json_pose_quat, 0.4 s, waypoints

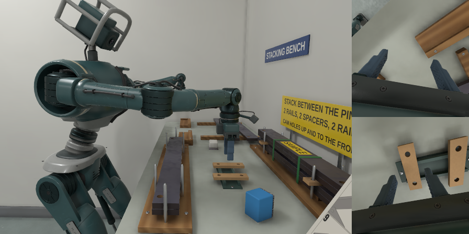R 561 -40 64, 1 1 -100, 13 -99 -1, 55. L 276 649 132, -1 0 -100, 66 75 -1, 86. Base. Camera 514 -863 335, -17 97 -16, 98 17 -1
{"right": {"position": [0.561, -0.040, 0.064], "rotation": [0.004, -0.998, -0.067, -0.003], "gripper": 0.055}, "left": {"position": [0.276, 0.649, 0.132], "rotation": [0.002, -0.350, -0.937, 0.003], "gripper": 0.086}, "base": [0.000, 0.000, 0.000]}

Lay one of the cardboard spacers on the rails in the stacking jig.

{"right": {"position": [0.561, -0.041, 0.031], "gripper": 0.046}, "left": {"position": [0.277, 0.649, 0.132], "rotation": [0.003, -0.350, -0.937, 0.002]}}
